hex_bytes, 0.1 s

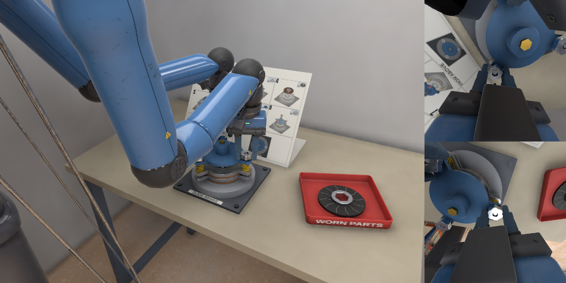R 73 467 697, 0 100 -1, 99 0 -13, 33. L 11 468 815, 0 100 0, -93 0 -37, 33. Base. Camera 586, -2 52 85, 100 4 0

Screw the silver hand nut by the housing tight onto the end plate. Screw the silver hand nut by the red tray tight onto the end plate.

800800800805801AA2FFF800800800801800A9FFE2800800800
